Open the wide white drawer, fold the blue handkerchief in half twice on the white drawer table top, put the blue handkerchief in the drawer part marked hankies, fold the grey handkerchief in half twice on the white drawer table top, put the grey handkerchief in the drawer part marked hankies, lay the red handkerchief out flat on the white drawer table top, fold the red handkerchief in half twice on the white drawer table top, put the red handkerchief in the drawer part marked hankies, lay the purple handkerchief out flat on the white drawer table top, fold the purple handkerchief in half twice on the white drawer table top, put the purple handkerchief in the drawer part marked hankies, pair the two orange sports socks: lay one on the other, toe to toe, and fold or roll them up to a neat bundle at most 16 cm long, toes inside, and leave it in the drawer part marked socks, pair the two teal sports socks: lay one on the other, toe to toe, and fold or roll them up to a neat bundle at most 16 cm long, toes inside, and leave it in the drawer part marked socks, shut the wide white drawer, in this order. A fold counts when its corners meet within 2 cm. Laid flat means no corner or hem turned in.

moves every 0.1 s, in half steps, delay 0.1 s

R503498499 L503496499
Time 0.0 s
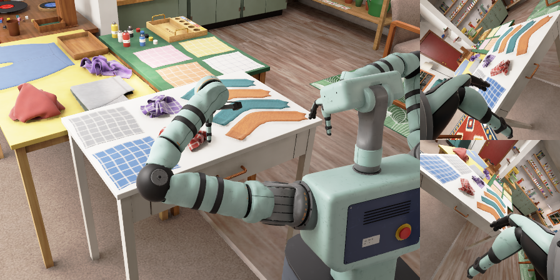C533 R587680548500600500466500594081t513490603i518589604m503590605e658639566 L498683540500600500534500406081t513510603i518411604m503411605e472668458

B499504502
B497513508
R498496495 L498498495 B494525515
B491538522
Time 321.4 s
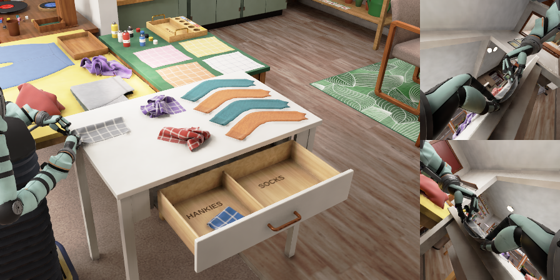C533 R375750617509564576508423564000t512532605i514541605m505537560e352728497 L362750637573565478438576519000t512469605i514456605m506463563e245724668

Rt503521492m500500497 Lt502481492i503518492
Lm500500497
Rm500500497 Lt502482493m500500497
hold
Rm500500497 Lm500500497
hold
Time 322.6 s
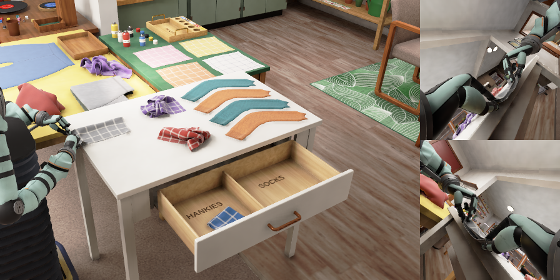C533 R375749617510565575509424565000t511533605i514542605m505538553e357726496 L362749637573565478437576518000t511468605i514457606m506462553e244724668

R504470502493508505500e598466509 L503470499500492509500
R505466503490508506500e604460516 L506466501499492511500
R509464504490510506500e593462524 L509466504496490512500
R515464510487512509500 L517464511496488513500
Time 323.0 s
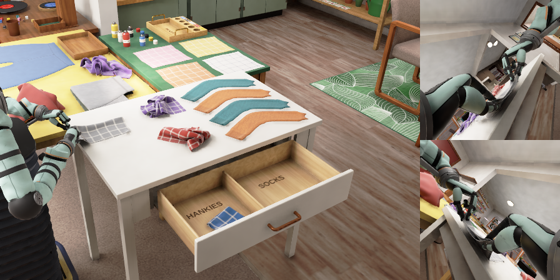C533 R377742618511570570516429569000t511533605i514542605m505538553e375719497 L363742638569570482431571514000t511468605i514457606m506462553e246724670

R521464515485514513500 L522462513496486518500
R526466520485516513500 L528464516495484520500
R528468521485516513500 L530466517495484520500
R525470517484514514500 L526470515495486520500
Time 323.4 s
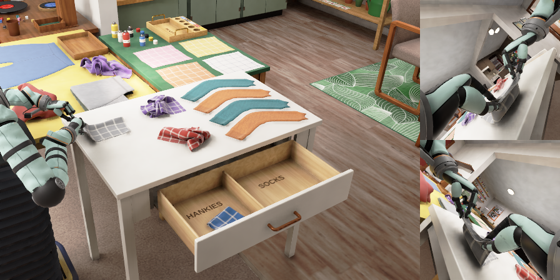C533 R381735621512577562528437573000t511533605i514542605m505538553e385714503 L368735641562577485422563504000t511468605i514457605m506462553e252725672

R521474515483514516500 L522474513492486521500
R520476514485514517500 L520478514491486522500e574498526
R518478513485514517500 L521480512489486521500e575494524
R518482513484514519500 L521482512489486521500e574496517
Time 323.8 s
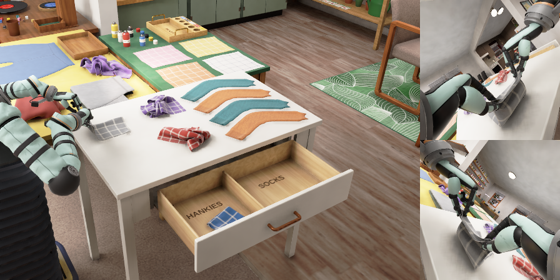C533 R387730624508585551543451576000t510533605i514542605m505538553e394711512 L374730644550585486413549492000t511468605i514457605m506462553e264726675

R519486516484514519500 L519484512491486522500
R520490514484512519500e536470549 L521490512491488522500
R520492514484510519500 L522492513489490521500
R521494515484510519500 L521494515489490521500
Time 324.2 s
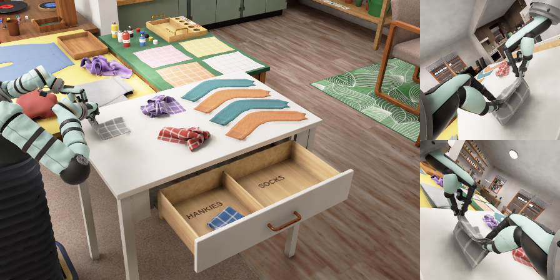C533 R391727628499591541557467576000t510533605i514542605m505538553e400707521 L378726647537591483408534479000t511468605i514457605m506462553e277726677

R521496515484510519500 L521496515488490523500
R523496516483508521500 L524496514488492523500
R523498516483508521500 L524496514488492523500
R523500516484508519500 L523500516488492523500
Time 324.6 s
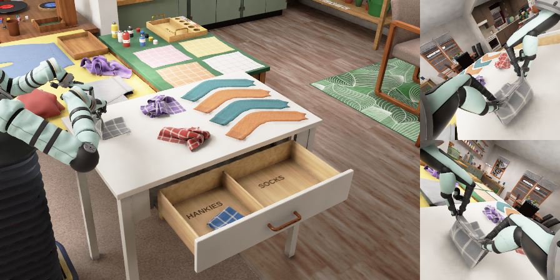C533 R397726632486595528566488574000t511533605i514542605m505538553e406699530 L384725651521595475406513470000t511468605i514457605m506462553e292722680

R523502516484508519500 L525504517490492524500
R523508516481508520500 L526508515490492524500
R523512516481508520500 L524512514490494524500
R523516516482506518500 L523514516489494521500
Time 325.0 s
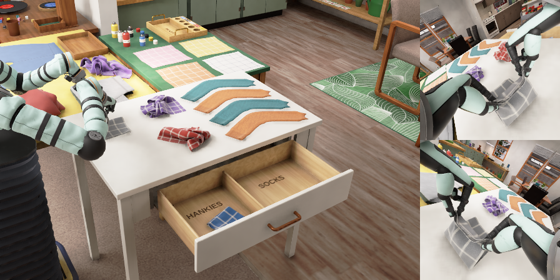C533 R402727635474595518571506571000t511533605i514542605m505538553e409695536 L389726654506595469407495464000t511468605i514457605m506462553e300718681

R521520515484506519500 L523518516489492521500
R522520513487506518500 L521522515490494520500
R521522512487504516500 L519524512491496518500
R519526512488502514500 L517526511492498516500
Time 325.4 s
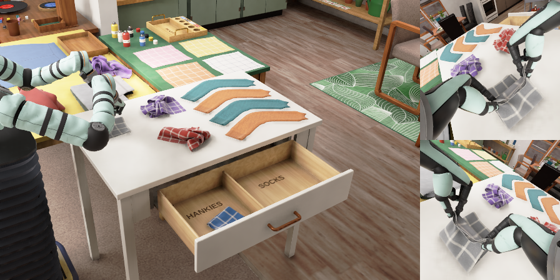C533 R408731638461592508571525565000t511533605i514542605m505538553e410692543 L395731658492592461411476461000t511468605i514457605m506462553e308713682

R517528511490502515500 L516528513492498516500
R513528509491504513500 L514526512490498515500
R512526508490502511500 L513524509491498513500
R511524505494500508500 L512518508496500509500
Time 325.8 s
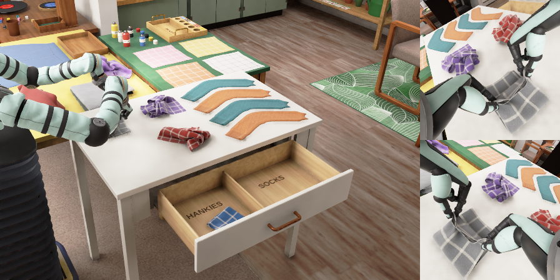C533 R412737641450587501569539561000t511533605i514542605m505538553e409692549 L399737661481587454416461463000t511468605i514457605m506462553e313710681

R507522504497500505500 L508516506498500504500
R505520503496498503500 L506514505498500504500
R505518503496498503500 L506514505498502504500
R504518502498500504500 L506512505498502504500
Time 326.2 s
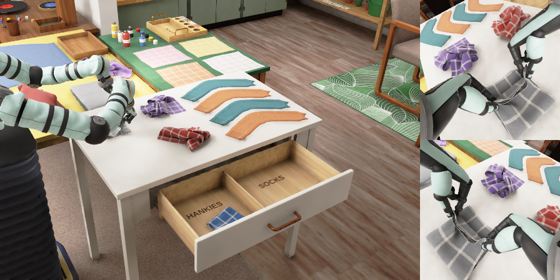C533 R414742643446584497566545560000t511533605i514542605m505538553e408693553 L402741663476584451418456464000t511468605i514457605m506462553e317709679

R502518501498500504500 L504510504
R500512500497498501500 L502504501499500502500
R498508499 L500502500499500502500
R497504496500500500500
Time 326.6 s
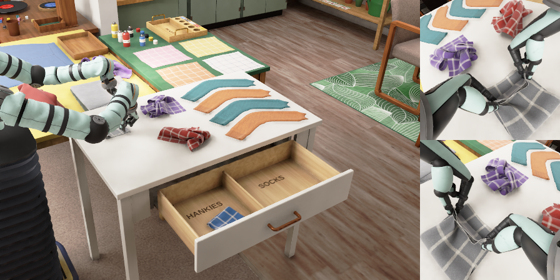C533 R415745644443582495564548560000t511533605i514542605m505538553e406694556 L403743664473583450419453466000t511468605i514457605m506462553e319708678

R497500496
hold
hold
hold
